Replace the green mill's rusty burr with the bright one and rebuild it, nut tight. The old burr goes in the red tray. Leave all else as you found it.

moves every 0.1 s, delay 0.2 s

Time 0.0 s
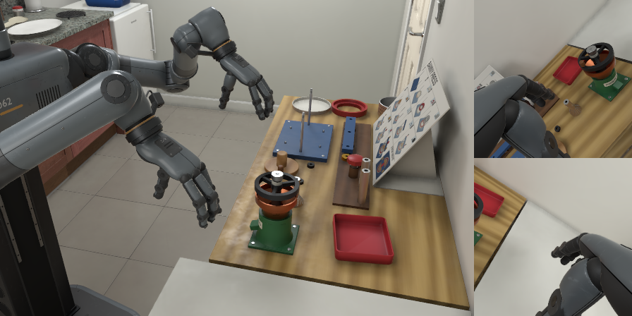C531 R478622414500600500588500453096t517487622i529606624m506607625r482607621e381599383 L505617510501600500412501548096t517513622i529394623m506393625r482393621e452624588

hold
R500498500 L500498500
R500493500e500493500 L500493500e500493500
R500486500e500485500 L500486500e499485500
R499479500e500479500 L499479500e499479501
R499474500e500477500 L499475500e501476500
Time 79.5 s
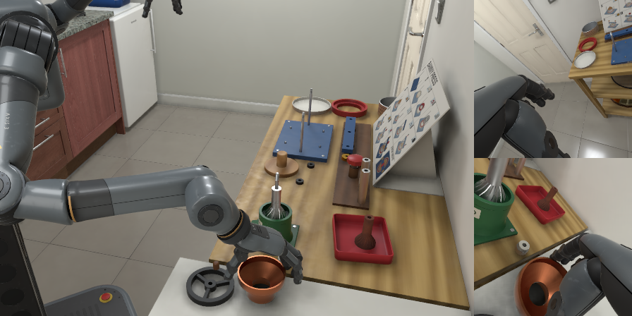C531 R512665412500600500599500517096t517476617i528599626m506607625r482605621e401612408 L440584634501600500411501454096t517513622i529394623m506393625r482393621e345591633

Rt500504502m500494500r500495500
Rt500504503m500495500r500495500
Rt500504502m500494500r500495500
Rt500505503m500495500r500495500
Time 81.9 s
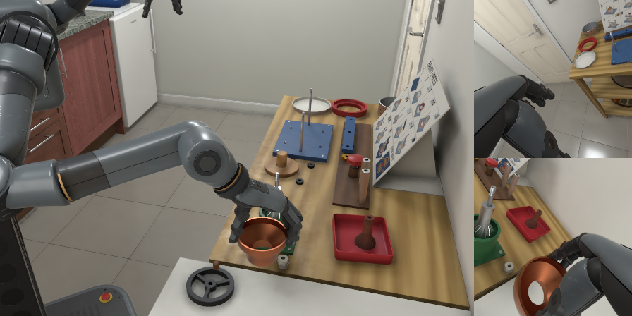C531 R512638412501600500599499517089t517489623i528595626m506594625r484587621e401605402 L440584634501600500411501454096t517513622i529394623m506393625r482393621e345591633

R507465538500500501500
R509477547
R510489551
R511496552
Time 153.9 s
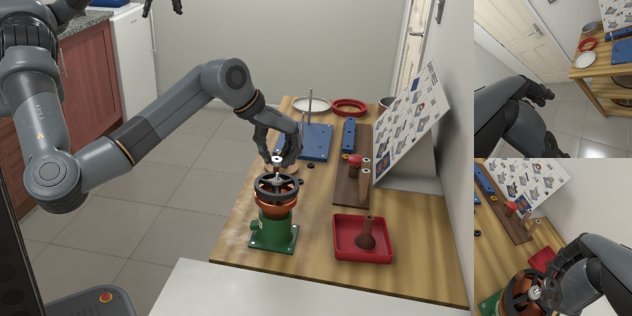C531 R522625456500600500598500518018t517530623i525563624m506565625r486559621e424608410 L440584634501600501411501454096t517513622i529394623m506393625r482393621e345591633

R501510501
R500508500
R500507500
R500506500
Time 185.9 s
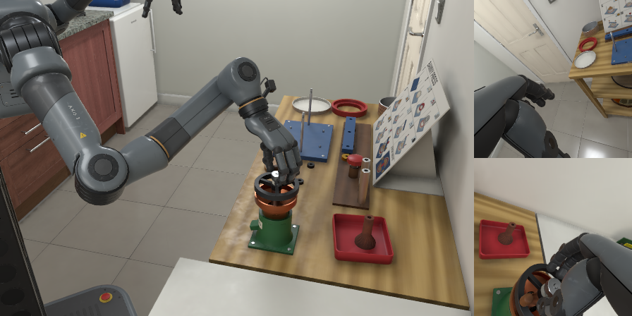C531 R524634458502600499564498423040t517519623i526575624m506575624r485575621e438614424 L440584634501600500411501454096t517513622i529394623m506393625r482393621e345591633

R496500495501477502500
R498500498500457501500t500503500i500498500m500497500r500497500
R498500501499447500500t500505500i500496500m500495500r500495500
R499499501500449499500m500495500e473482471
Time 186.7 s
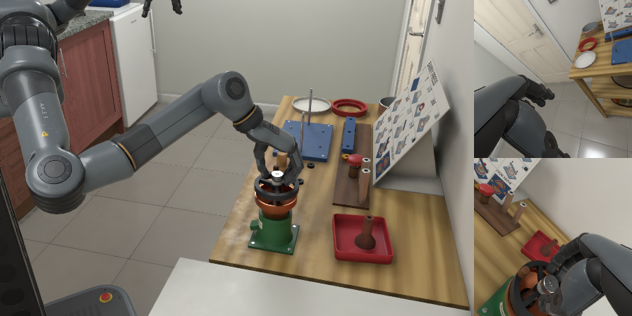C531 R522634456500600500600500493030t517524623i526571624m506569625r485570621e424607409 L440583634501600501411501454096t517513622i529394623m506393625r482393621e345591633

Rt500504500m500500499r500495500
Rt500504500i500497500m500501500r500495500
Rt500499500i500497500r500495500
Rt500503499i500499500m500498500r500499500
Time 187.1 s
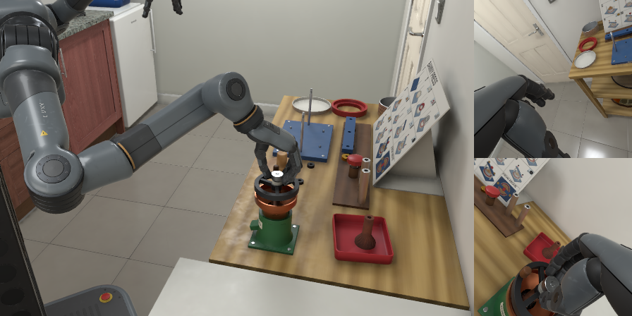C531 R522634456500600500600500495022t517528624i525567624m506566625r486563621e424607409 L440584634501600500411501454096t517513622i529394623m506393625r482393621e345591633

Rt501513496i500494498m500495498r500501500
R500500500t502523492i499489496m500493497
Rt502524491i499487496m500493497
Rt502523492
hold
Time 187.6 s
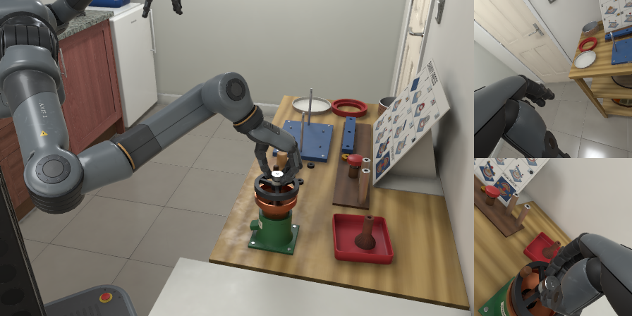C531 R522635456500600500600500495018t517531623i525565624m506565624r486561621e424607409 L440584634501600500411501454096t517513622i529394623m506393625r482393621e345591633

Rm500492497
R501499499500502500500
R501499499500511500500
R501500499500522500500
R501500499500527500500
R501499497500529500500
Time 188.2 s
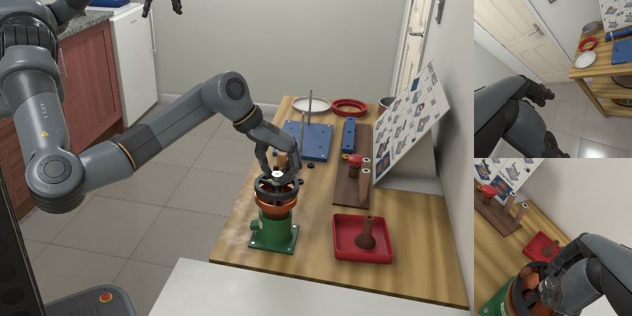C531 R522635456500600500599500488017t517531623i525564624m506566624r486561621e425607410 L440584634501600500411501453096t517513622i529394623m506393625r482393621e345591633

R501499496500529500500
R500500496500528500500 L500499498
R500499495500522500500t508522492i499492497m500490496
R500499495500515500500e510501508 L500499498
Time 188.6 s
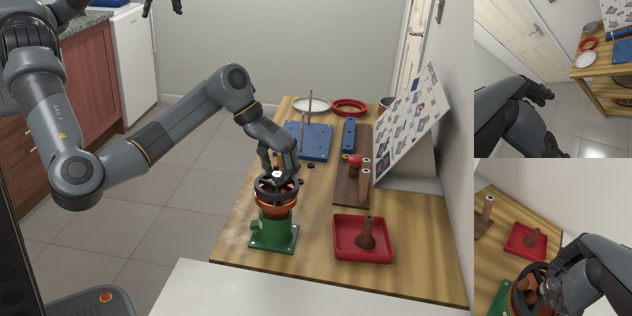C531 R523635457500600500587500450016t513532622i525562623m506567624r486561621e431611416 L440584635501600500412501453096t517513622i529394623m506393625r482393621e345591633

R499499495500511500500t511522492
R499500498500499500500 B500500500
hold
hold
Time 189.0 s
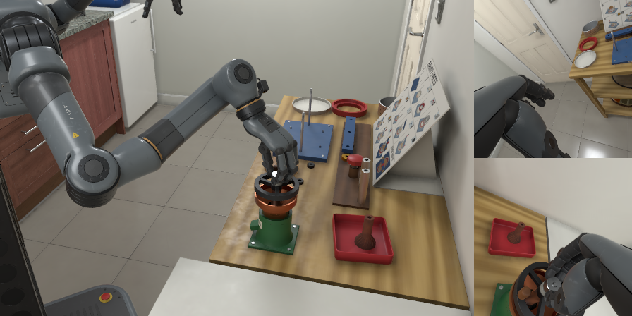C531 R523635457500600501573500431016t512532622i525561623m506567624r486561621e435613421 L440584635501600500412501453096t517513622i529394623m506393625r482393621e345591633

Rt510523492
hold
Rt509518494i499494498m500491497
Rt503507498i500498499m500497499
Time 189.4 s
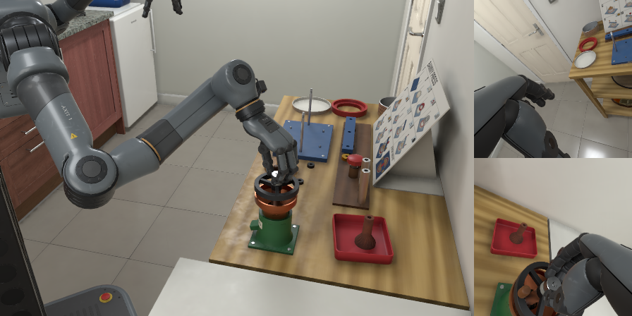C531 R523635457500600501576500435016t513532622i525562623m506567624r486561621e435613420 L440584635501600500412501453096t517513622i529394623m506393625r482393621e346591633

R500499498t500499500i500501500m500501500
Rt500499500i500501500m500501500r500502500
R499499498t500499500i500502500m500502500r500503500
Rt501499500i500502500m500502500r500503500
Rt501495500i500505500m500505500r499506500
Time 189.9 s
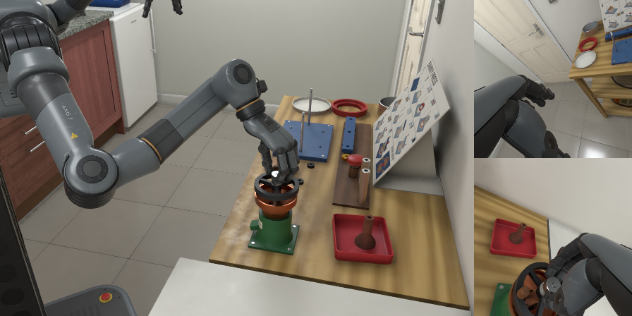C531 R523634457500600501576500435021t513529623i525563623m506569625r486562621e435613420 L440584635501600500412501453096t517513622i529394623m506393625r482393621e345591633

Rt503487500i501513501m500510500r499512500
Ri501513501m500507500r499512500
R500495500t502493501i501507501m500503500
R500488500i500501500
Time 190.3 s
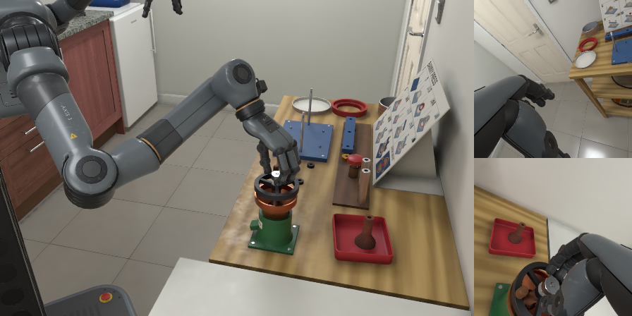C531 R523634457500600501575500434038t515520623i526573624m506576625r485572621e435613420 L440584634501600500412501453096t517513622i529394623m506393625r482393621e346591633

R499476500
R497465498t501501500
R490461491
R480463482
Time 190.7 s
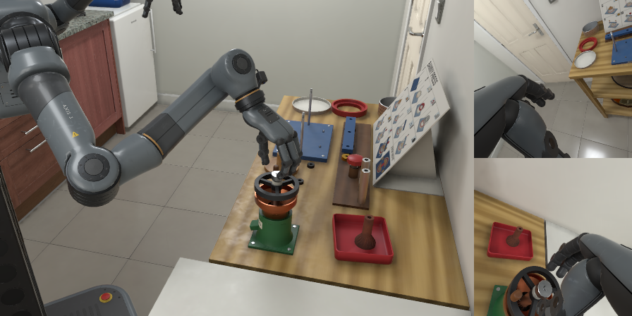C531 R522627457500600501575500434045t516516624i526577625m506577625r485577621e436612420 L440584634501600500412501453096t517513622i529394623m506393625r482393621e345591633

R472470474
R467478469
R468484469e471502484 L499499499
R471487473e473498484
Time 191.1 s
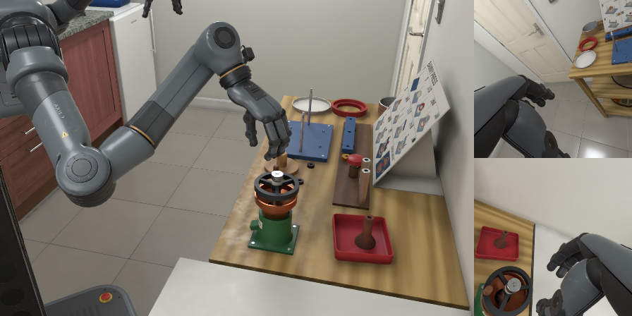C531 R513612448501600501575500434044t517517624i526577625m506577625r485577621e434610417 L440584635501600500412501453096t517513622i529394623m506393625r482393621e345591633

R479491481e479496486
R487494488e487497491
R494497494
hold
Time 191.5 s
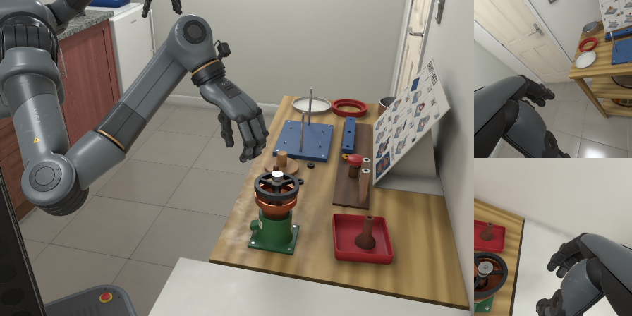C531 R502607438501600501575500434044t517517624i526577625m506577625r485577621e423610411 L439584634501600500412501453096t517513622i529394623m506393625r482393621e345591633

hold
R501500500500499500500
R500500500
hold
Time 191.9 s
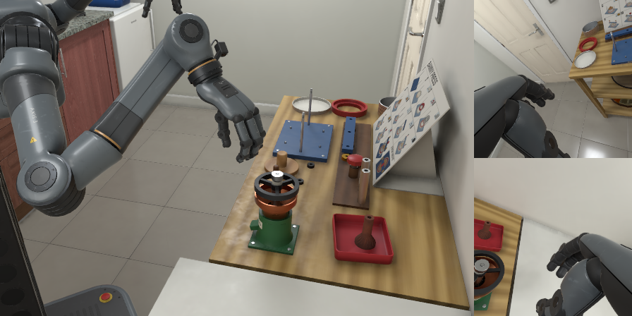C531 R501607437500600501575501434044t517517624i526577625m506577625r485577621e422609410 L440584634501600500412501453096t517513622i529394623m506393625r482393621e345591633

hold
hold
hold
hold
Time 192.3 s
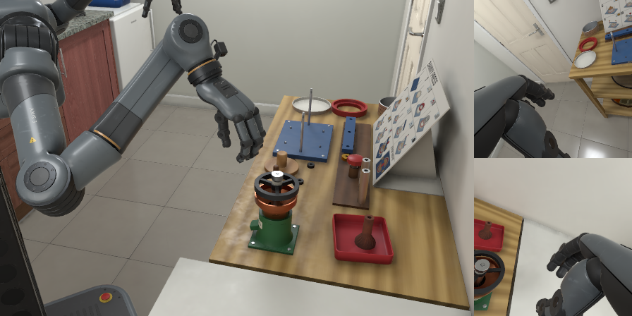C531 R501607437500600501576501435044t517517624i526577625m506577625r485577621e421609410 L440584634501600500412501453096t517513622i529394623m506393625r482393621e345591633

hold
hold
hold
hold
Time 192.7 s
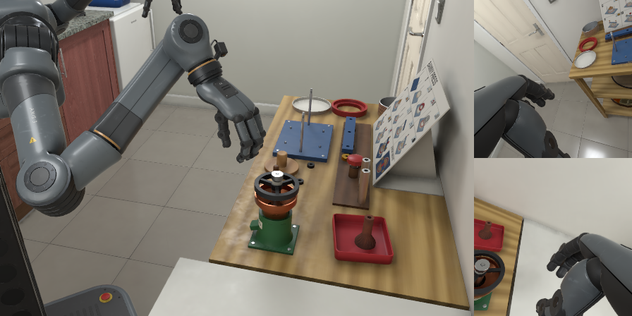C531 R501607437500600501576501435044t517517624i526577625m506577625r485577621e421609410 L440584634501600500412501453096t517513622i529394623m506393625r482393621e345591633

hold
hold
hold
hold
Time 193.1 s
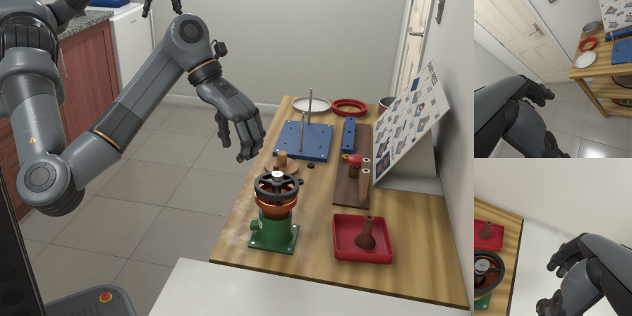C531 R501607437500600501576501435044t517517624i526577625m506577625r485577621e421609410 L440584634501600500412501453096t517513622i529394623m506393625r482393621e345591633

done
